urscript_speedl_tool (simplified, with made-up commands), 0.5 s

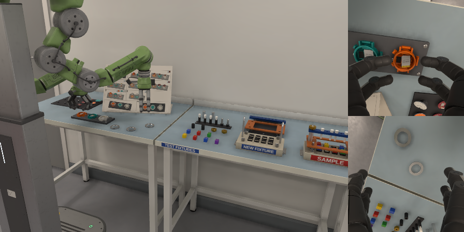R -144 477 1413, 0 100 0, -9 0 100, 126, tips 18 -74 147, 18 74 147, -18 74 147, -18 -74 147. L -533 565 1576, 0 100 0, -96 -1 28, 42, tips 19 29 130, 18 -29 131, -18 -29 131, -18 29 131. Base. Camera 612, 0 36 93, 100 -1 0

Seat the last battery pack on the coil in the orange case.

right: speedl(in_tool([0.000, 0.000, 0.000, 0.00, 0.00, 0.00]), a=5)
right: rq_move(0)
right: set_thumb([0.000, 0.000, 0.000])
right: set_index([0.000, 0.000, 0.000])
right: set_middle([0.000, 0.000, 0.000])
right: set_ring([0.000, 0.000, 0.000])
left: speedl(in_tool([0.001, -0.004, 0.014, 0.00, 0.00, 0.12]), a=5)
left: rq_move(169)
left: set_thumb([0.000, 0.000, 0.000])
left: set_index([0.000, 0.000, 0.000])
left: set_middle([0.000, 0.000, 0.000])
left: set_ring([0.000, 0.000, 0.000])
set_base([0.000, 0.000, 0.000])
